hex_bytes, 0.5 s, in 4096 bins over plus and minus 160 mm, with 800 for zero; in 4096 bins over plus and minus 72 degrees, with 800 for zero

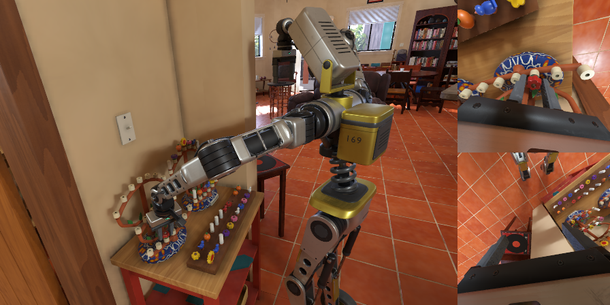R 240 127 1142, 0 100 0, -72 0 -69, 110. L -267 602 719, -17 96 21, -78 0 -62, 31. Base. Camera 1456, -2 38 92, 100 6 0

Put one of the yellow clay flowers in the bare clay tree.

80080080080080080000082E624615800800800B86800800800
